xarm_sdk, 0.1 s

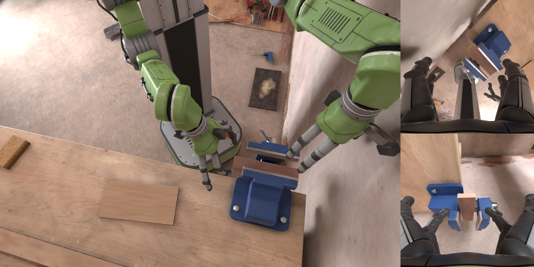R 497 -152 116, 32 32 -89, -70 71 0, 126, tips 18 -98 131, 18 103 128, -18 44 147, -18 -44 147. L 637 7 260, 0 0 -100, -1 -100 0, 126, tips 18 74 147, 18 -74 147, -18 -74 147, -18 74 147. Camera 714 -310 760, -43 19 -88, 51 86 -7
right.set_servo_cartesian([496.7, -151.6, 115.7, 179.8, 27.0, -135.3])
right.set_gripper_position(850)
right.move_thumb(18.3, -98.0, 130.7)
right.move_index(18.4, 103.0, 128.2)
right.move_middle(-18.4, 44.5, 146.7)
right.move_ring(-18.4, -44.5, 146.7)
left.set_servo_cartesian([636.6, 7.3, 260.1, 179.9, -0.1, -0.7])
left.set_gripper_position(850)
left.move_thumb(18.4, 74.0, 146.6)
left.move_index(18.4, -74.1, 146.5)
left.move_middle(-18.4, -74.1, 146.5)
left.move_ring(-18.4, 74.1, 146.5)

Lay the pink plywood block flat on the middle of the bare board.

right.set_servo_cartesian([504.8, -145.2, 95.9, 179.8, 27.1, -135.3])
right.move_thumb(18.3, -98.1, 130.6)
right.move_middle(-18.4, 44.9, 146.9)
right.move_ring(-18.4, -44.9, 146.9)
left.set_servo_cartesian([637.5, 7.1, 259.7, 179.9, -0.1, -0.7])
